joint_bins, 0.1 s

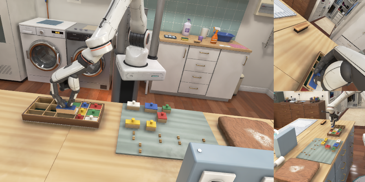R joints 31 28 100 -62 57 86, 529 -415 108, 2 2 -100, -20 -98 -3, 4, tips 21 56 176, 33 80 178, 8 82 177, -14 60 80, -31 59 72. Torso joints 590. Base. Camera 1259 -343 579, -84 26 -48, 23 96 12

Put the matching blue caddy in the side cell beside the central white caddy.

129 130 127 127 126 130 0 128 128 128 128 128 128 128 128 128 128 128 128 128 128 128 128 128 128 128
